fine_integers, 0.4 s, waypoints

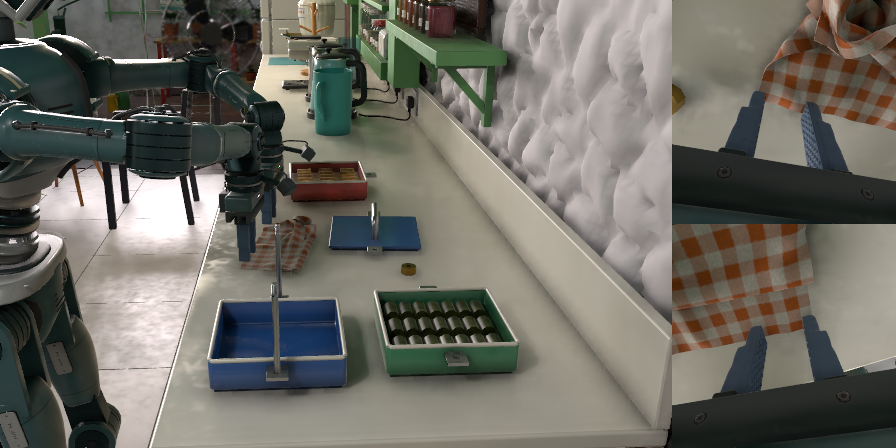R 434 -60 27, 0 0 -100, -17 -98 0, 34. L 469 135 28, 0 0 -100, -18 -98 0, 34. Base. Camera 526 -1328 534, 5 94 -34, 100 -6 0
43447,-5967,2737,-31292,2758,49,3361,46916,13518,2849,-31274,2844,19,3362,0,0,0

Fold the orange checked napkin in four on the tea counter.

43402,-5980,1162,-31286,2749,44,3361,46951,13463,1240,-31279,2849,-15,3362,-1,0,0
